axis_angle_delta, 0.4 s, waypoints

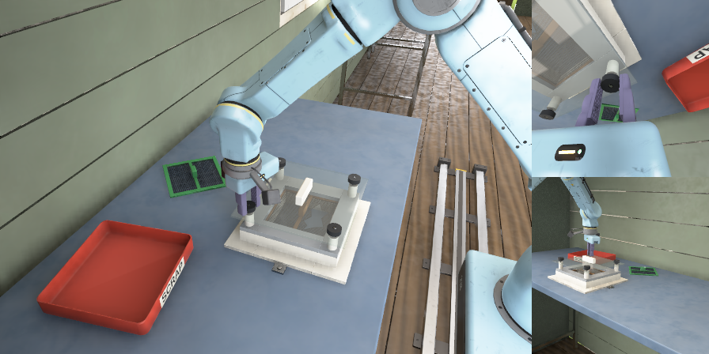R 599 23 96, -1 0 -100, 36 93 0, 25. Base. Camera 337 546 585, 31 -75 -58, -92 -38 0

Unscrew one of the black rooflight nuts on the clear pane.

position: -1.1 -0.2 0.1; rotation: 0.01 0.00 1.00 54.0; gripper: 0.0
base: 0.0 0.0 0.0
